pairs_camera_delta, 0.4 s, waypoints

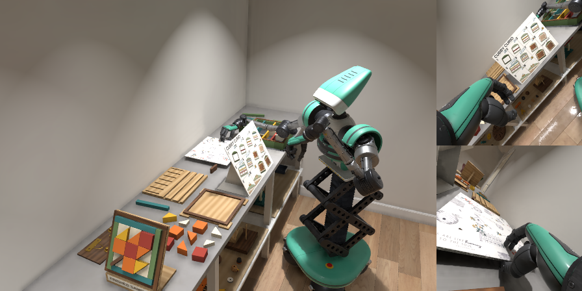R 43 -33 2514, -43 90 0, -61 -29 -74, 30, tips 15 19 124, 24 64 125, 7 64 125, -10 40 66, -22 39 60. L 356 55 1665, 0 90 43, 76 28 -59, 18, tips 15 -31 125, 24 -64 125, 7 -64 125, -10 -40 66, -21 -39 59. Base. Camera 1089, 0 -90 -43

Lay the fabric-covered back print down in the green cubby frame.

R: position x=+0 y=+0 z=+0 grip=-5 thumb thumb_x=+0 thumb_y=+0 thumb_z=+0 index index_x=+0 index_y=-7 index_z=+0 middle middle_x=-1 middle_y=-2 middle_z=+0 ring ring_x=+0 ring_y=+0 ring_z=+0 little little_x=+0 little_y=+0 little_z=+0 | L: position x=+0 y=+0 z=+0 grip=+1 thumb thumb_x=+0 thumb_y=+0 thumb_z=+0 index index_x=+0 index_y=+0 index_z=+0 middle middle_x=+0 middle_y=+0 middle_z=+0 ring ring_x=+0 ring_y=+0 ring_z=+0 little little_x=+0 little_y=+0 little_z=+0 | base forward=+0 left=+0 turn_left=+0.0
